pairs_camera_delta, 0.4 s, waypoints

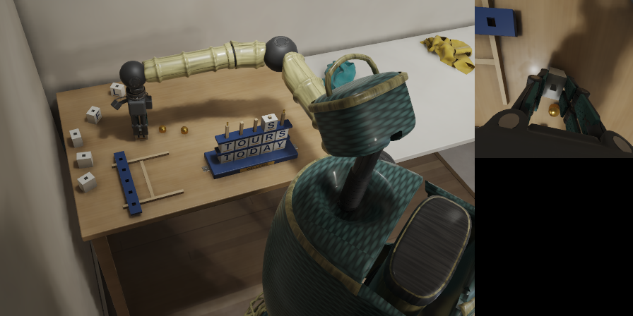R -346 -113 1582, -7 67 74, -14 -74 65, 31. Base. Camera 1178, 6 -66 -75

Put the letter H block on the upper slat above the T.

position x=+8 y=-13 z=-19 rotation rx=+0.2 ry=-0.3 rz=-0.1 grip=-10
